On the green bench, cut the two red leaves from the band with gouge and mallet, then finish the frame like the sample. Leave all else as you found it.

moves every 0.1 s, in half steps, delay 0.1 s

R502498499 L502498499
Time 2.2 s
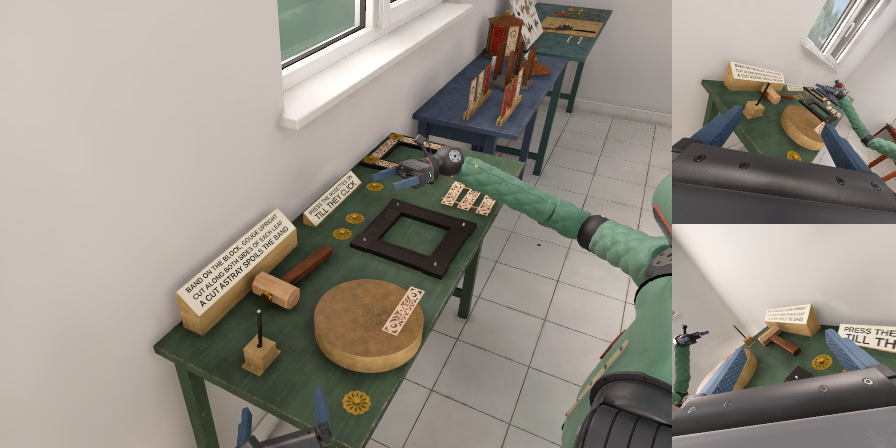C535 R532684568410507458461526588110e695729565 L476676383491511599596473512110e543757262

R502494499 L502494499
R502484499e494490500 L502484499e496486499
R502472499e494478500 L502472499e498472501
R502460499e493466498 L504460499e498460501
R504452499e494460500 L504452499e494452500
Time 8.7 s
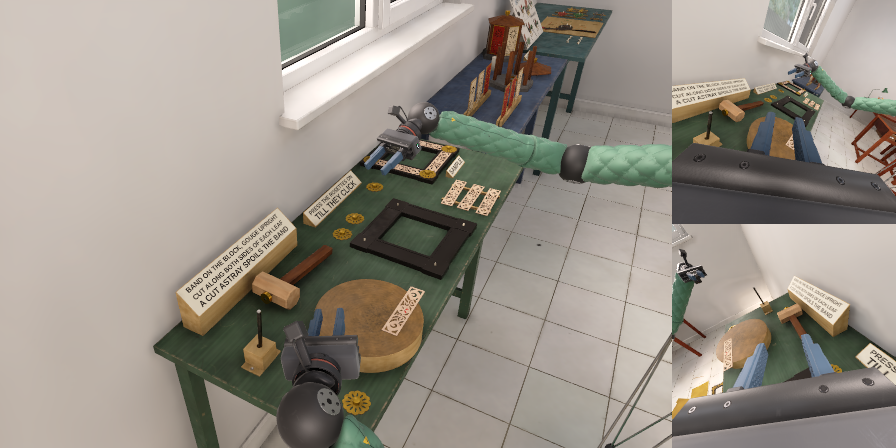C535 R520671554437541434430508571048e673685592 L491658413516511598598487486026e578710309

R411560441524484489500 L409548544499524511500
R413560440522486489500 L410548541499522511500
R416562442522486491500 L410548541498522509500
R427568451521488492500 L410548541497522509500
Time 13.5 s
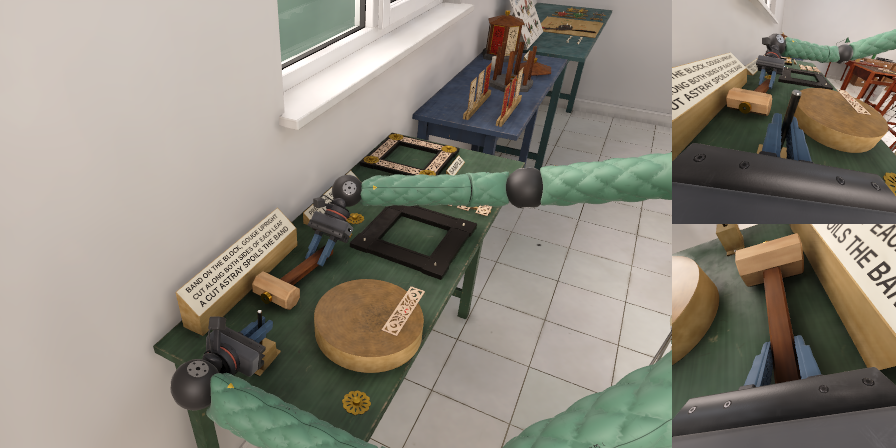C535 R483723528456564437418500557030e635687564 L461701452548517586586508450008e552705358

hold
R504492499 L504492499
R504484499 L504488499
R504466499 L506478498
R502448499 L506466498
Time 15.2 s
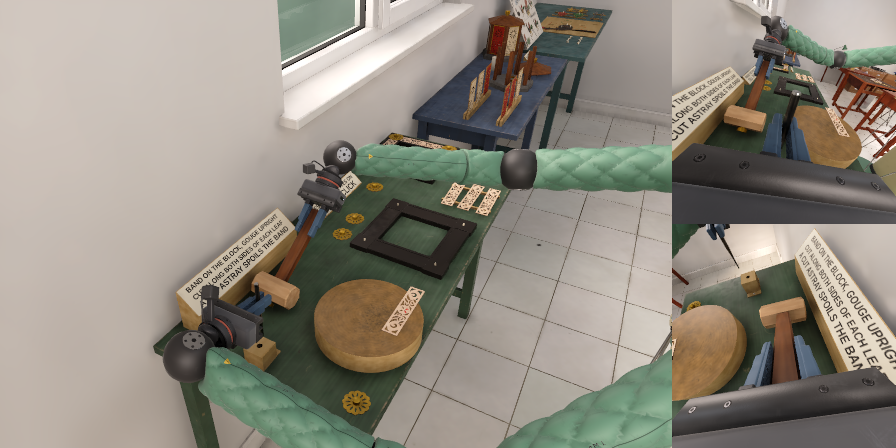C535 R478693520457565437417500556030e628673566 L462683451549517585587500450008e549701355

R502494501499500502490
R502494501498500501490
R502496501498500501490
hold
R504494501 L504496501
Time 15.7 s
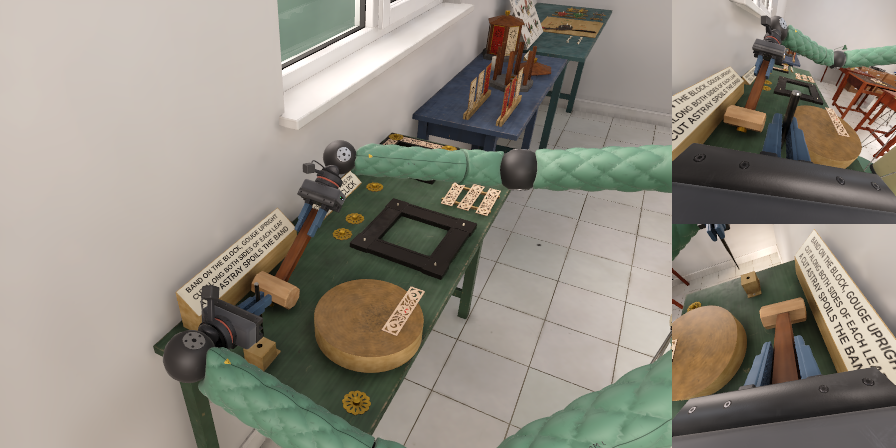C535 R478693520457564437417500556030e628673566 L462683451549517585587500450008e549701355

R504482499 L515494502500496500500
R504466501 L530494502500490500500
R506440500499500502500 L557496504500480500500
R510420499498498507500 L581494505500472500500
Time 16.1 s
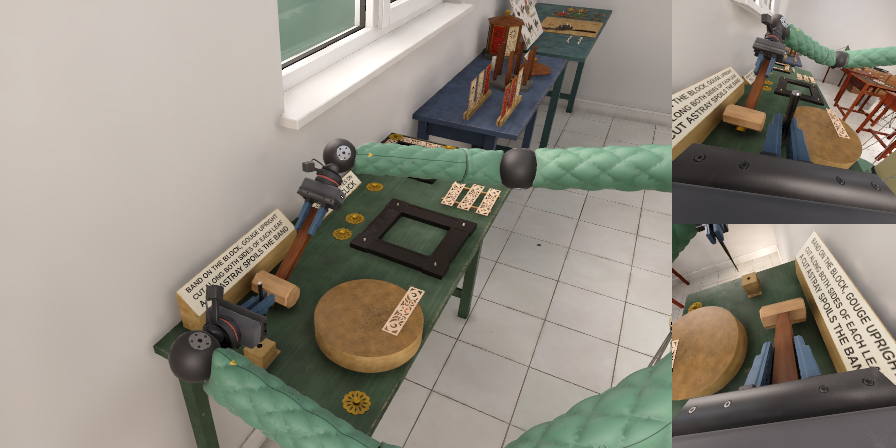C535 R478689520457565437417500556030e628671567 L466683451545518587589500454008e554706349

R522412498500496515500e499490504 L604494505500466500500e578552398
R534416496501492525500 L612494506502462501500e584542390
R553432497503488537500 L618496505502460499500e591542398
R565442495504484547500 L621498508502458499500e595542413
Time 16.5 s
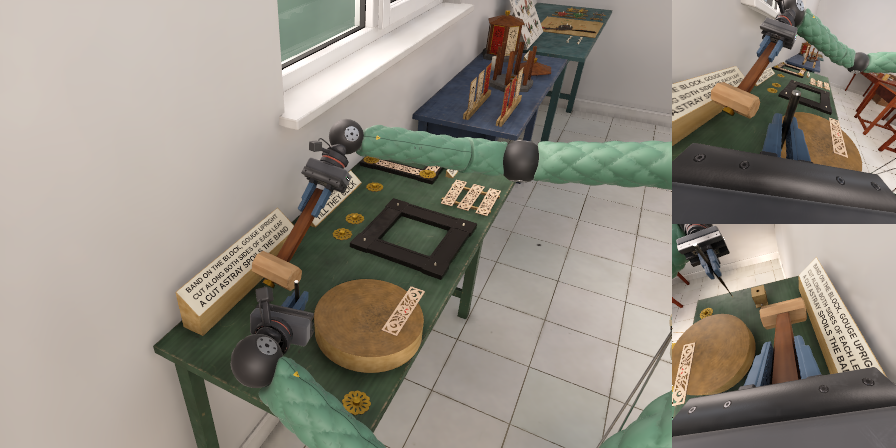C535 R483673519452561436416489553030e634671573 L487682452522518596597500478008e573716326

R575458494506482548500 L617496507502460499500e589530419
R579458491507480552500 L617498507500460500500e583516421
R583460490508480554500 L609502503500464500500e572510435
R582460488508480554500 L596504501500468500500e562510450
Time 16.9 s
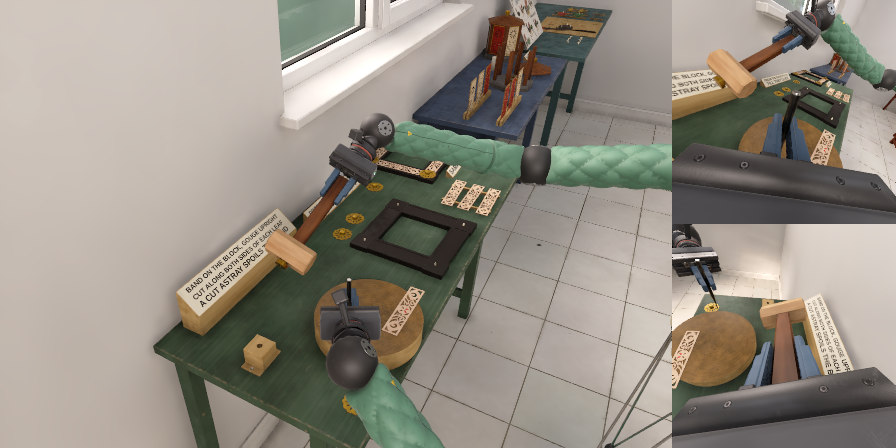C535 R498664517442546433420457540030e650682581 L511682454493518598600500507008e591719307

R582460488507480552500 L573508501502476499500e551516474
R585462490508480554500 L555512502502482499500
R589466490506480555500 L535512504500490500500
R591474490506482555500 L520508503500494500500
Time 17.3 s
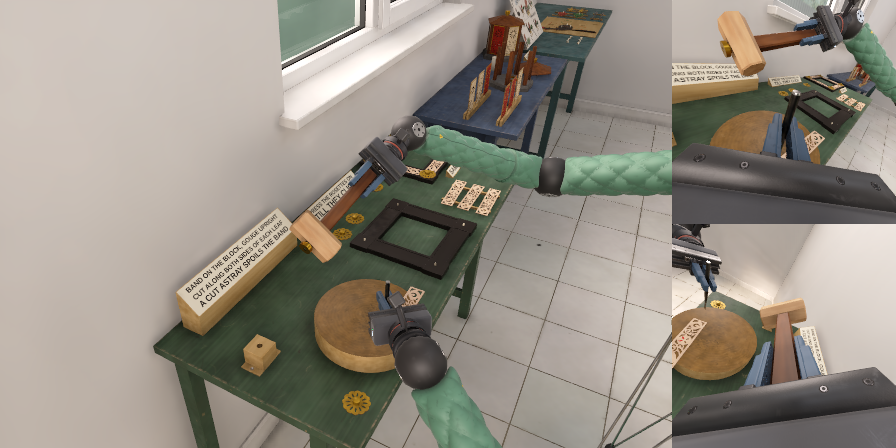C535 R516657515438528427437427526030e664694583 L524685453477517596597500523008e601723302

R595484489508482554500 L511502501
R602490486508480554500 L506500500
R604494486508480554500
R605498488506482555500
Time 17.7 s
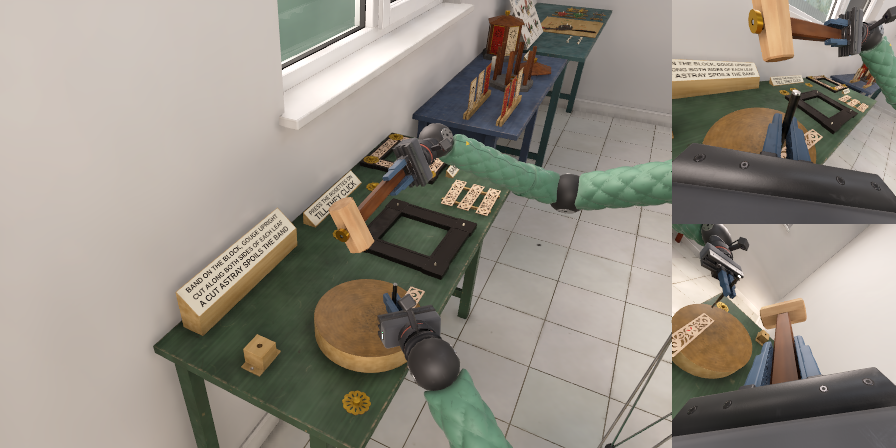C535 R535654512442510419466407513030e678708579 L526686453476517596597499525008e602724302

R597500490507484550500
R585498490504486543500
R560496493503490530500
R538498495499492519500
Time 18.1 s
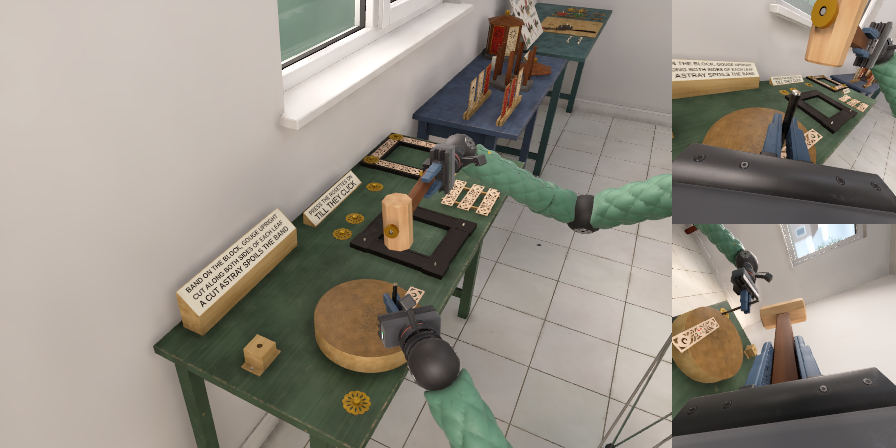C535 R554654510450497414496400505030e689720573 L526686454476517596597500525008e602724303

R520498498499496511500
hold
hold
R502494499
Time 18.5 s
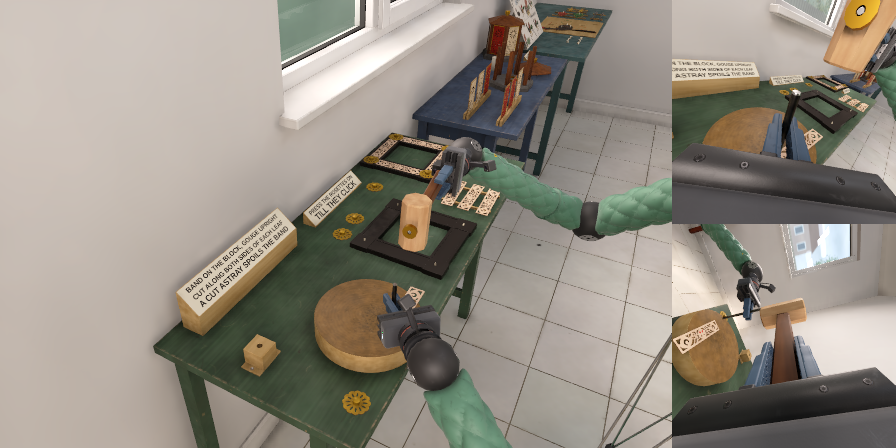C535 R557655509452496412502400504030e691721572 L526686454476517596597500525008e602724303

hold
hold
hold
L502498501
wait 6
L508496512
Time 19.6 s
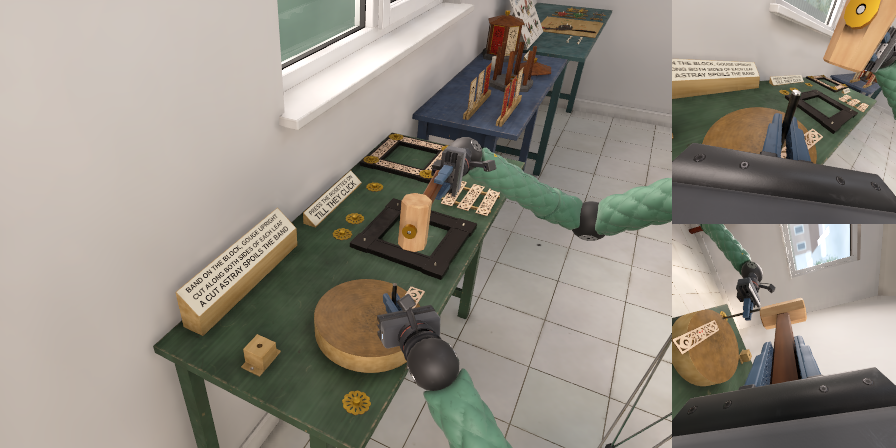C535 R557655509452496412502400504030e691721572 L526686454476517596597500525008e602724303

L516498526
L528498552
L538496570
L541496582
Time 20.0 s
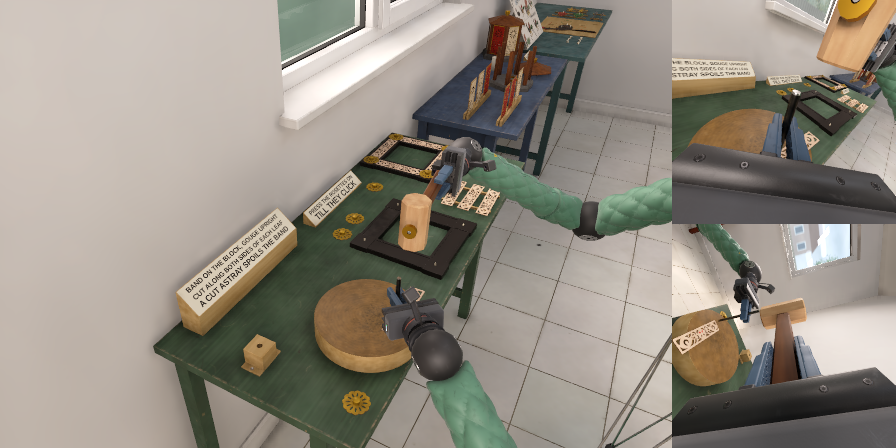C535 R557655509452496412502400504030e691721572 L530686463476517596597500525008e601729312

L540498578
L532502559
L522504537
L511506517
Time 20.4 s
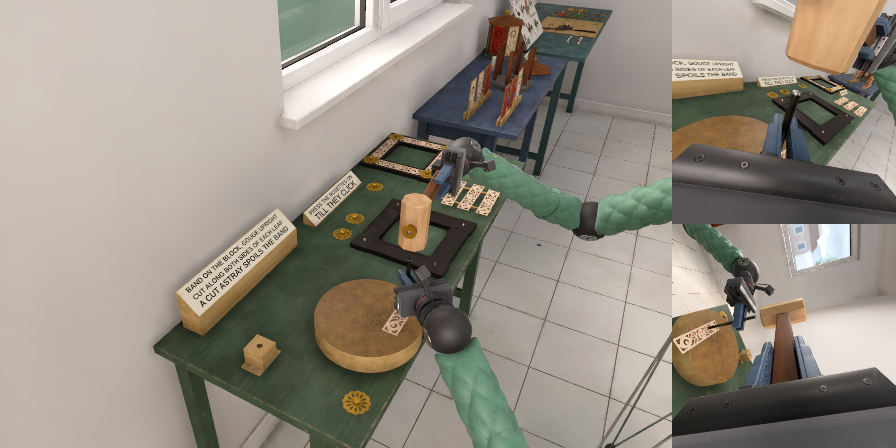C535 R557655509452496412502400504030e690721572 L537687475476517596597500525008e602737325

hold
L502500499
hold
hold
hold
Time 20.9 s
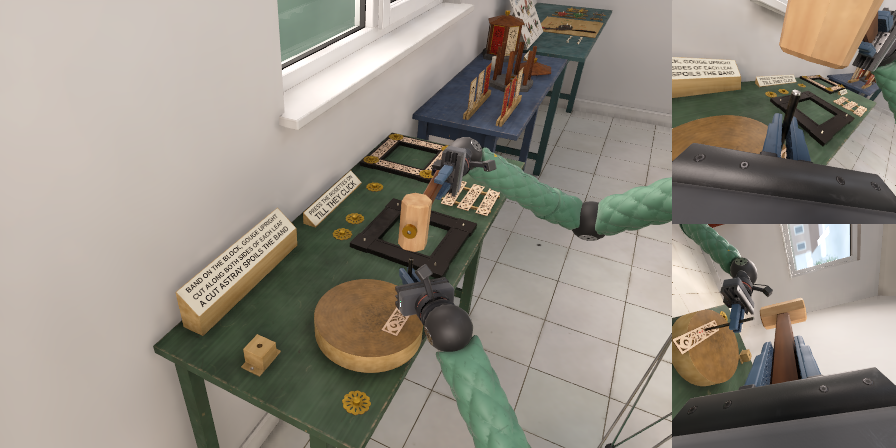C535 R557655509452496412502400504030e691721572 L537688476476517596597500525008e602737325

hold
L504496499501500502500
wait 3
L500498500
L499500498
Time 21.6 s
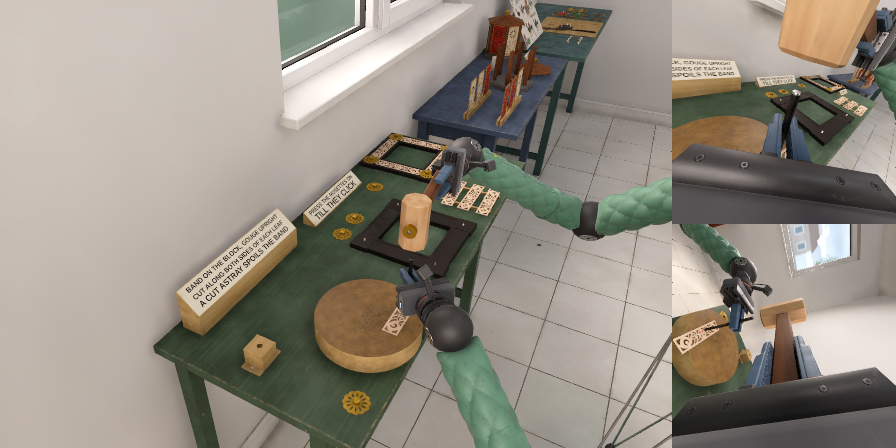C535 R557655509452496412502400504030e691721572 L537688476476517596597500525008e602737325

L498500499
hold
hold
hold
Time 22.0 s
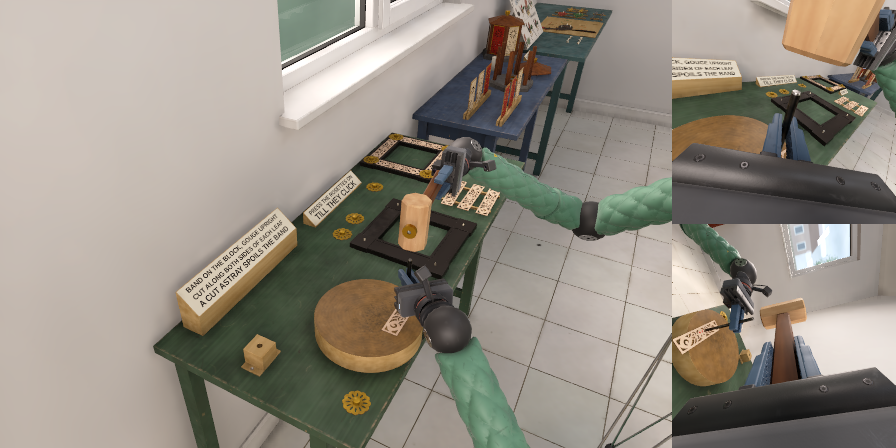C535 R557655509452496412502400504030e691721572 L536688476476517596597500525008e602737325

L502496499
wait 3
L502500499
L502502499
hold
L504498501
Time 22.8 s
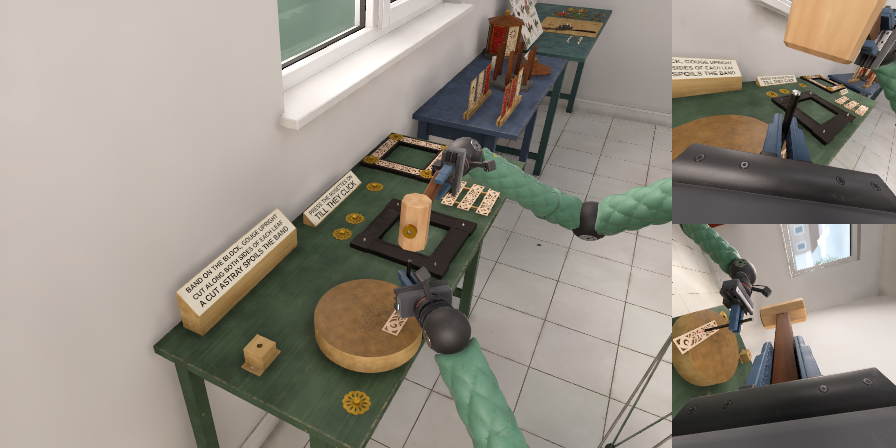C535 R557655509452496412502400504030e691721572 L536689476476517596597500525008e602737324

L504500501
L502504501
L502502499
hold
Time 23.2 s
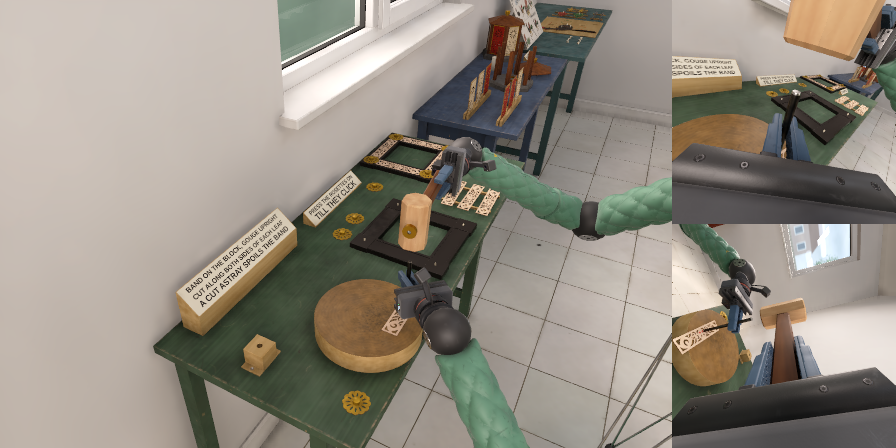C535 R557655509452496412502400504030e691721572 L536689476476516596597500525008e603737324

hold
hold
hold
R502410479474502512500
R499364463463504517500
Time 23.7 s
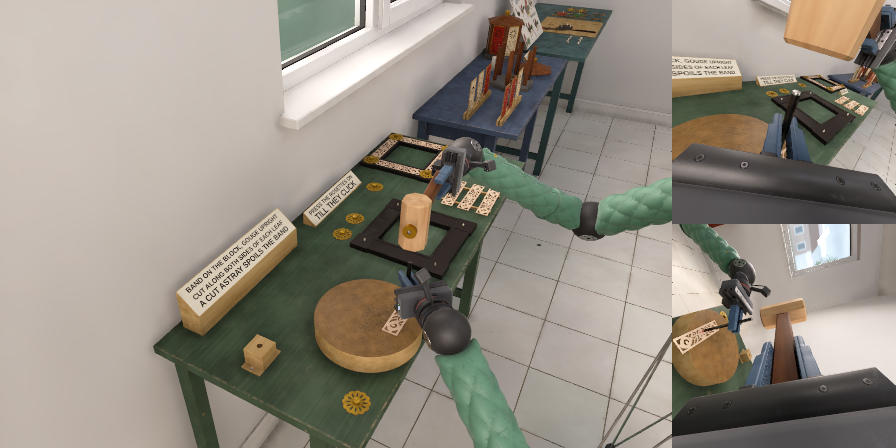C535 R557650508452490413504400509030e689722570 L536689476476517596597500525008e602737324

R500514465500502500500
R500708485548500479500
R506654505533500486500
R506462507489500505500
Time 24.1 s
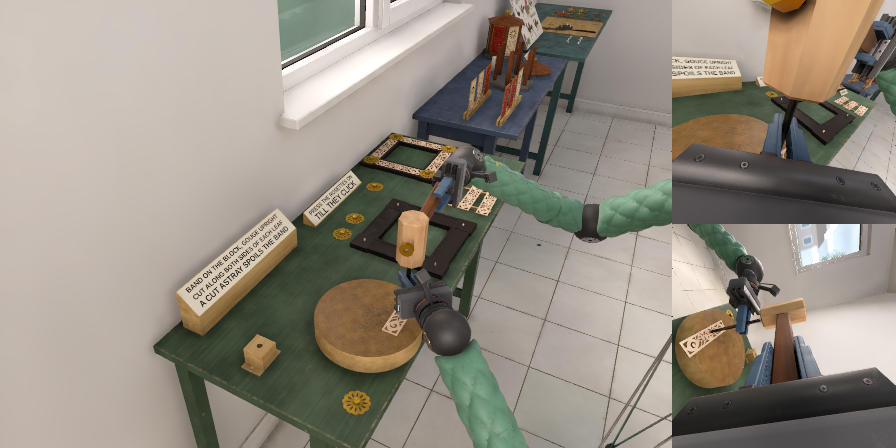C535 R557664505450497413503400502032e693725568 L536689476476517596597501525008e602737324

R501344496471500509490e438484493
R501322498469498514490e429480492 L499500498499500498500
R503516495510500497490e501484518
R502704499552500478490e564480548
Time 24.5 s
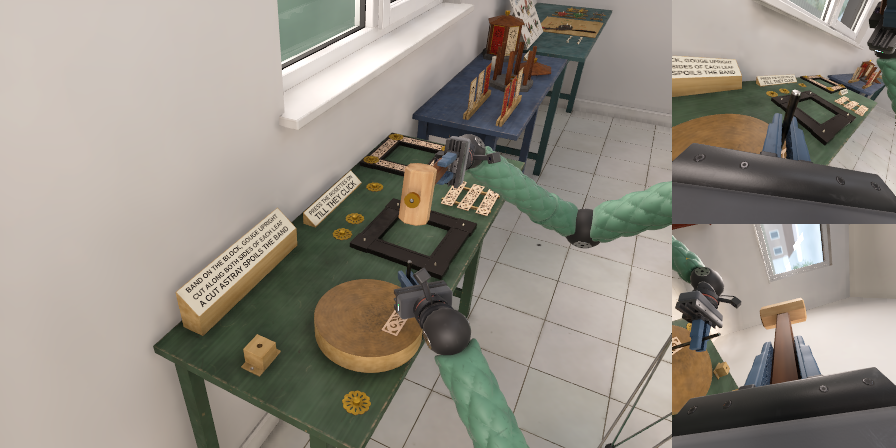C535 R556645503451485414507401514030e686723568 L536689476476516596597499525008e602737325

R507650508535500483500e548490529
R506466507489500505500e487510483
R500348494472500510490e437498479
R501328496469500514490e429492477 L501500498
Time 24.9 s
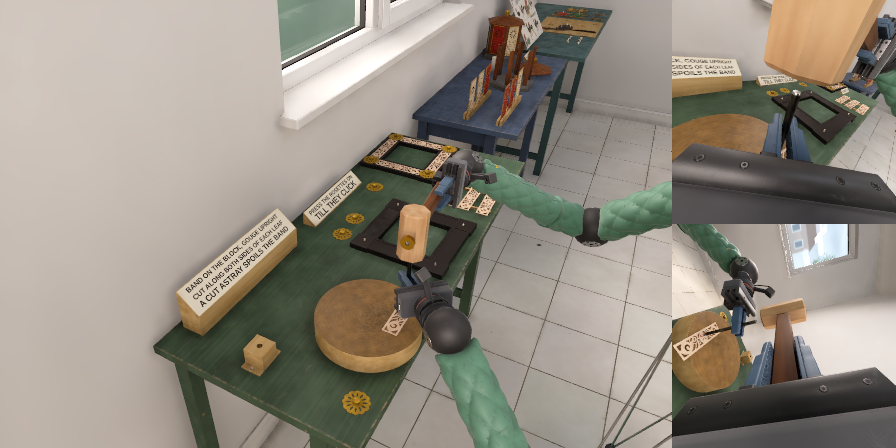C535 R556650504451487414506401512030e688724568 L536689476476517595597500525008e602737324

R503518497507500496490e501490510
R502708501550500479490e567482545
R507654508535500483500e550492527
R508460506487500506500e486512479
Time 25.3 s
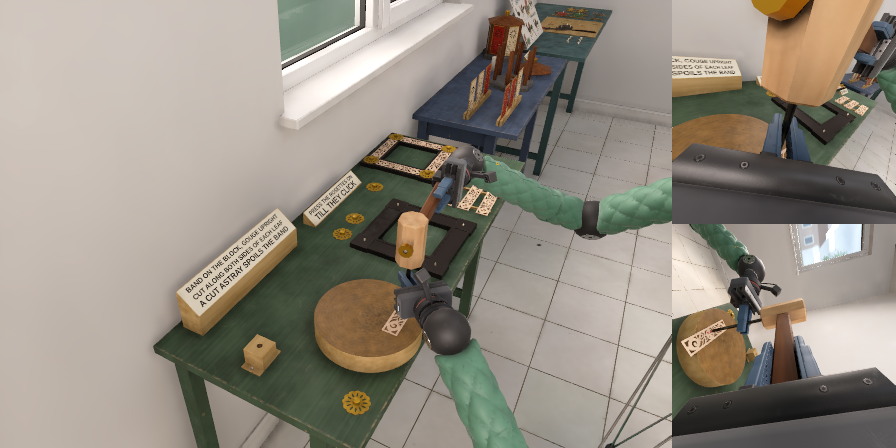C535 R557663505450497413502400502031e693724570 L536689476476517595597501525008e602737324

R500350494470500511490e437498477
R501328496467498514490e429494477
R501516498507500496490e498490509
R502706501552500478490e566482545
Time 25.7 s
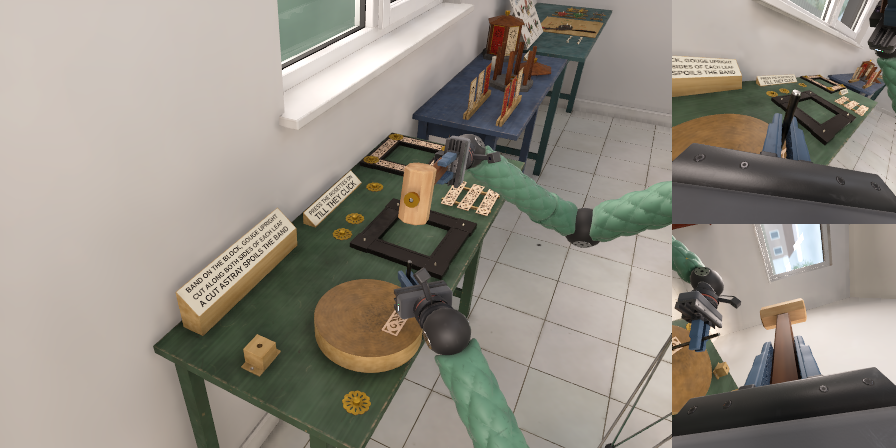C535 R556644503451485414507401514030e686723568 L536689476476516596597500525008e602737325

R507656508535500485500e550492529
R508468506487500506500e488514481
R500350494471500509490e439500476
R501326496469500514490e428492475
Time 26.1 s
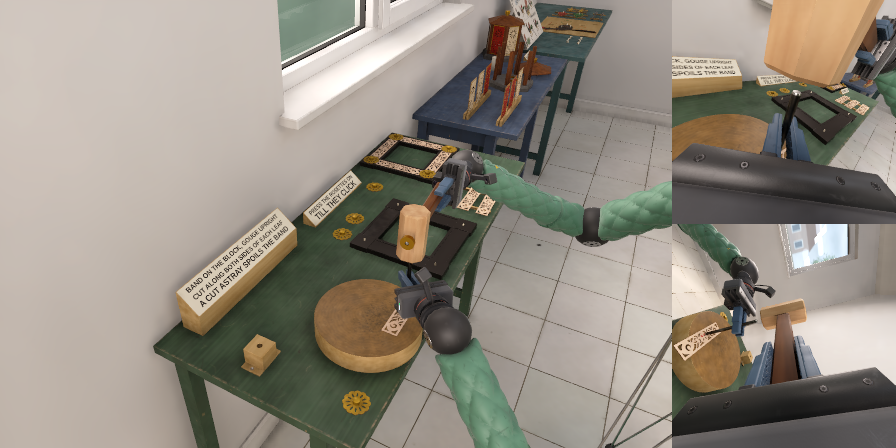C535 R556650504451487414505401512030e688724568 L536689476476517595597500525008e602737324

R503514495508500498490e498490509
R502706501550500479490e565484543
R507652508533500484500e548492528
R506468507487500506500e489512483
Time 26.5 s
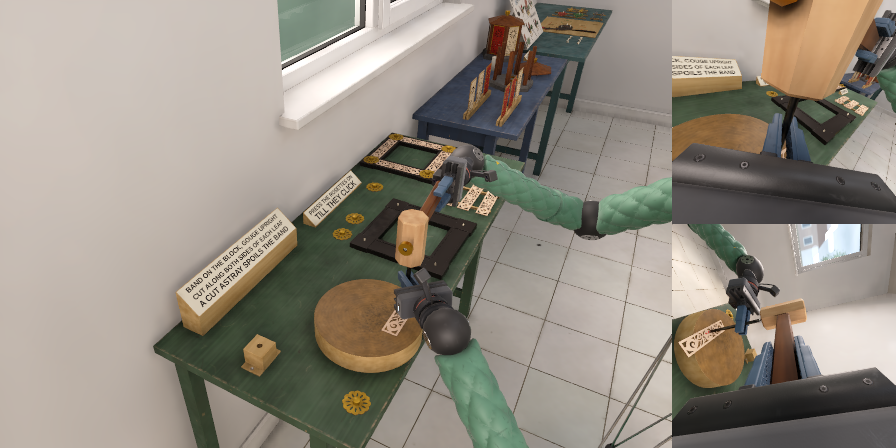C535 R557663505450497413502400502031e693724570 L536689476475517595597501525008e602737324

R500350494472500510500e437498479
R502320499463500517500e429504465
R503520497502498499500e502506493
R503704503544500481500e566492533
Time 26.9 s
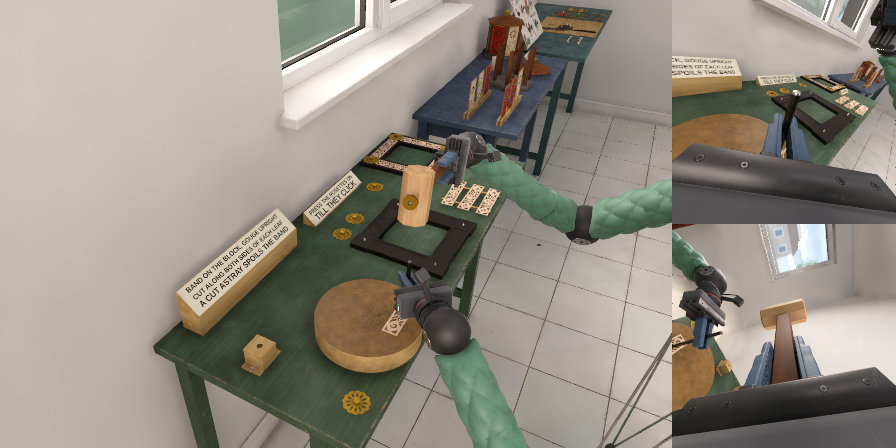C535 R556644503451486414506401512030e686722569 L536689476476516596597500525008e602737325

R506652527531498486500e554494526
R510472541489496505500e495506491
R504428526492496500500e472482510
R501450512e481492499
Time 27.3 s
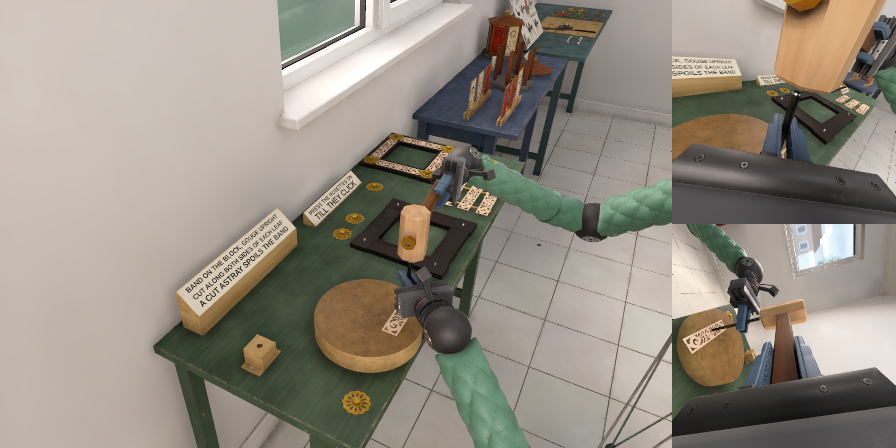C535 R557655509453496412502400504030e691720573 L536689476476517595597500525008e602737324

R502492501e494510485
Re494510487
hold
hold
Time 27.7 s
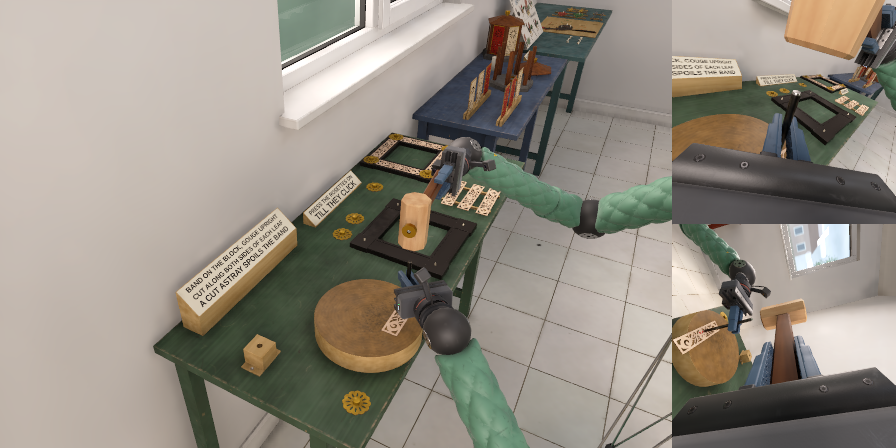C535 R557655509453495412501400505030e691720573 L536689476476517596597500525008e602737324

hold
R501496498
hold
R502496499497500503500
hold
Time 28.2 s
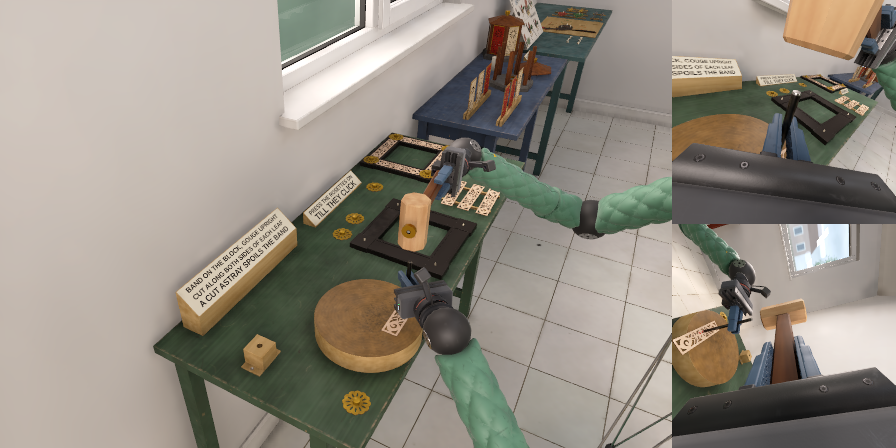C535 R557655509453495412502400505030e691721573 L536689476476517596597500525008e602737324

hold
L502494499
L504490501500504500500
L507482502500514500500
L509478503500528500500
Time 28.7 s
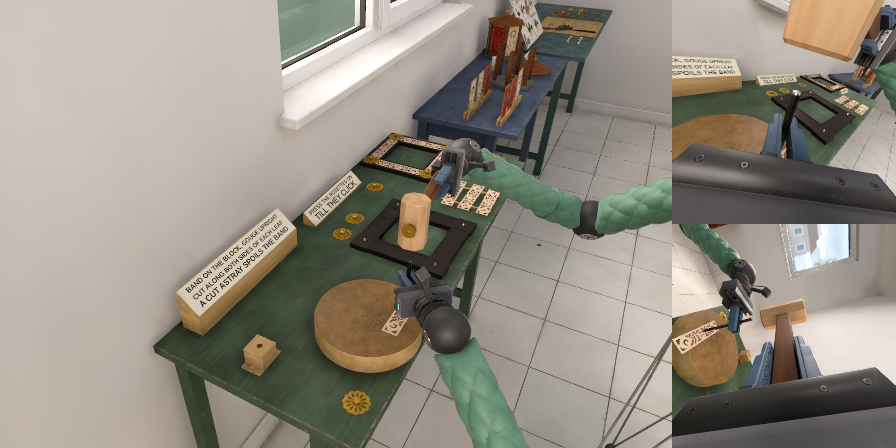C535 R557655509453495412502400505030e691721573 L537688476478517596597500523008e599735323

L513482502500542500500e432448483
L515490502500552500500e438460502
L520496503500560500500e443474527
L521494502500570500500e438480552
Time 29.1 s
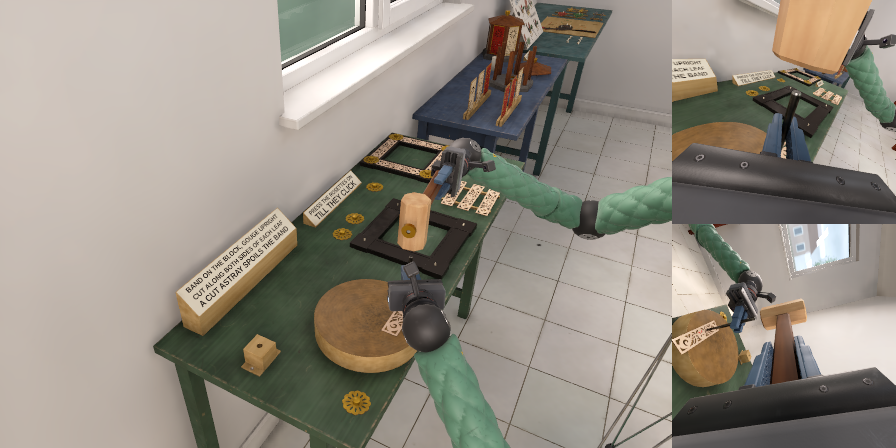C535 R557655509453495412502400505030e691721573 L539686477507517598600500493008e587726321

L523494501500576500500e435486576
R504496501 L523494499500578500500e431486589
Re493506492 L522494496500580500500
Re493506492 L519494492500580500500
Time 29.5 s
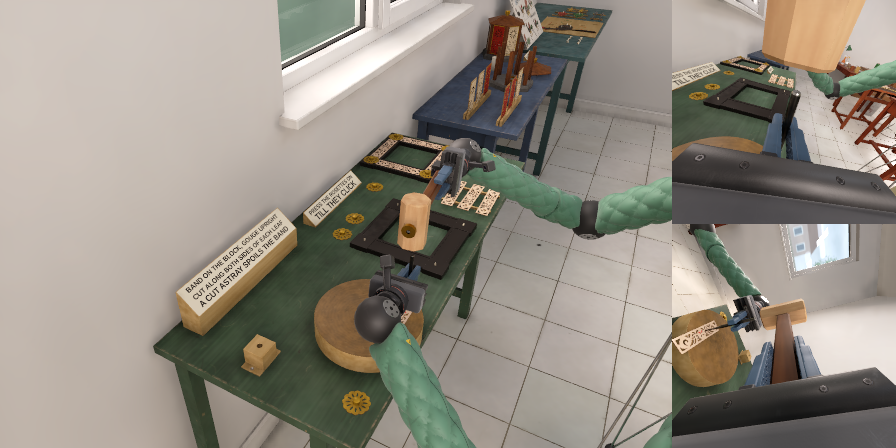C535 R557655509453495412502400505030e691721573 L543686477556517581582500443008e574723336

Re491506492 L518496490500578500500
Re493506490 L516496491501574502500
Re493508490 L512500490499566502500e434452580
Re493506490 L508502493499550502500e437442548
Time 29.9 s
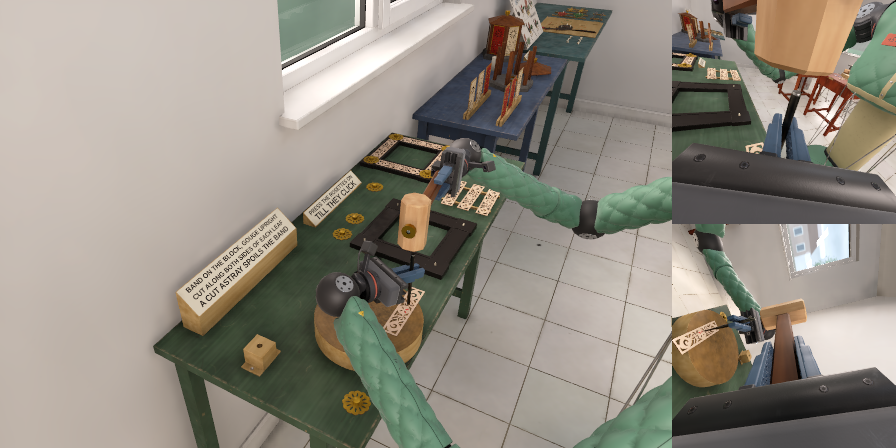C535 R557655509453495412502400505030e691721573 L546686474592516537537500407008e562716354

Re491508490 L505506494498530501500e452450521
Re491508490 L505504496500514500500e471466507
Re490508488 L503502497
Re492506488 L502500499
